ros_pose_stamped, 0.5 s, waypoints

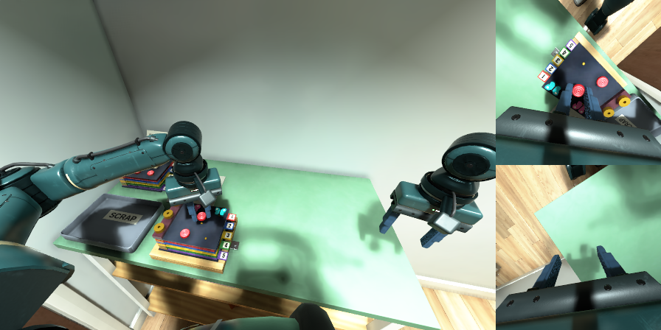R 434 -240 938, 1 0 -100, 16 99 0, 68. L 364 222 925, -1 0 -100, -58 82 0, 23. Base. Camera 112 25 1309, 76 22 -61, 28 -96 0
right_pose: {position: {x: 0.4337, y: -0.2402, z: 0.9385}, orientation: {x: 0.082, y: 0.997, z: -0.001, w: 0.003}}
right_gripper: {position: 0.0679}
left_pose: {position: {x: 0.3642, y: 0.2215, z: 0.9250}, orientation: {x: 0.303, y: -0.953, z: -0.001, w: 0.003}}
left_gripper: {position: 0.0225}
base: {forward: 0.0000, left: 0.0000, turn_left: 0.000}

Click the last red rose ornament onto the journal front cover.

left_pose: {position: {x: 0.3382, y: 0.2039, z: 0.9239}, orientation: {x: 0.305, y: -0.952, z: -0.002, w: 0.006}}
left_gripper: {position: 0.0107}
base: {forward: 0.0001, left: -0.0001, turn_left: 0.000}
